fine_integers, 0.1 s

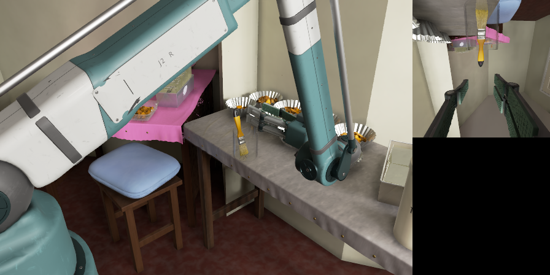R 834 278 894, -11 99 9, -99 -11 4, 70. Camera 44 -505 1412, 51 71 -48, 79 -61 -5
83436,27791,89420,-12008,11224,13689,7014

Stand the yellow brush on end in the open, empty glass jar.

83519,26672,90417,-11945,11135,13752,7015
